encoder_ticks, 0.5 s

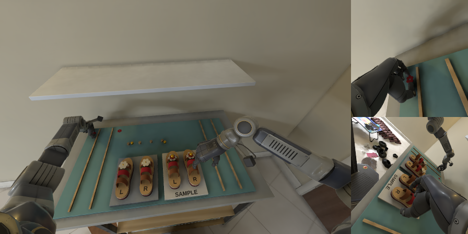R joints 51 71 -90 99 101 -70 -57, 399 -100 139, 0 0 -100, -17 99 0, 43, tips 15 7 125, 15 87 125, 7 43 74, -10 40 66, -22 39 59. L joints 44 62 -57 25 42 -40 12, 644 542 8, 0 0 -100, -87 -50 0, 11, tips 17 -28 107, 18 -64 108, 6 -43 67, -10 -40 59, -21 -40 54. Torso joints 603. Base. Camera 117 5 670, 73 4 -68, 5 -100 0
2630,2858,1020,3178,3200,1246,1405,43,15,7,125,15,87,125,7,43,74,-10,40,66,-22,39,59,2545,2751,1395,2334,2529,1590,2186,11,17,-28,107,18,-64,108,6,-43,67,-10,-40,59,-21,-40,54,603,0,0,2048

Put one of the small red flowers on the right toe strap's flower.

2630,2859,1021,3179,3201,1246,1406,43,15,7,125,15,86,125,7,43,74,-10,40,66,-21,39,59,2648,2719,1374,2559,2535,1481,2147,8,17,-30,105,18,-61,107,6,-44,67,-10,-42,60,-21,-40,54,603,0,0,2048
